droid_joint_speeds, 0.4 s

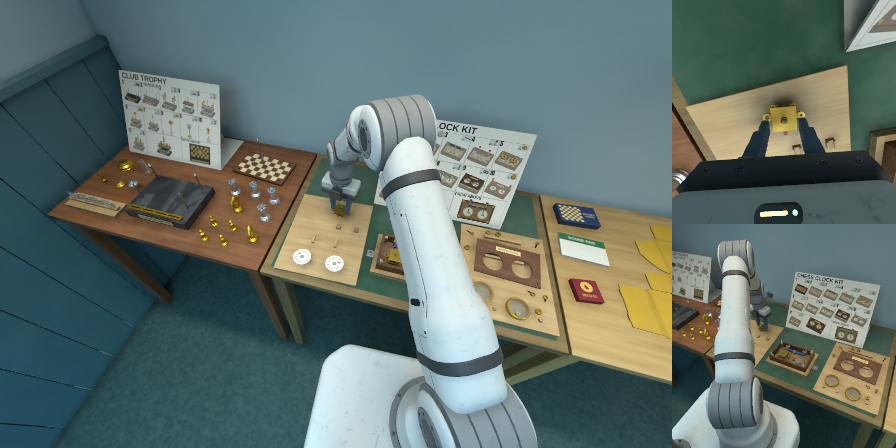R joints -27 55 83 0 42 -142, 619 286 41, 1 0 -100, -18 -98 0, 41. Torso joints 520. Base. Camera -3 166 764, 60 13 -79, 21 -98 0

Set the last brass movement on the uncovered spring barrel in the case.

[0.00, 0.03, 0.00, 0.00, -0.03, 0.00, 0.63, 0.000, 0.000, 0.000, 0.000]
